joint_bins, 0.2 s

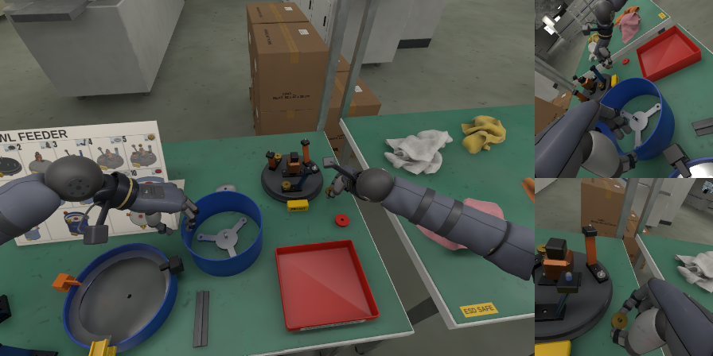R joints 38 53 -56 108 24 -64 91, 567 -250 869, 17 30 -94, 87 -49 1, 10, tips 16 29 124, 16 63 125, 7 45 63, -10 42 56, -22 42 51. L joints 57 61 -66 119 87 -58 -21, 435 157 955, 0 0 -100, -30 96 0, 26, tips 15 -26 124, 24 -67 125, 6 -67 125, -10 -40 66, -21 -39 60. Torso joints 728. Base. Head -6 48. Camera 128 -9 1438, 67 -7 -74, -11 -99 0

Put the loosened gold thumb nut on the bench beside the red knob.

121 126 127 123 121 133 133 0 128 128 128 128 128 128 128 128 128 128 128 128 128 128 128 128 128 128 128 128 128 128 68 128 128 128 128 128 128 128 128 128 128 128 128 128 128 128 128 128 128 128 128 128
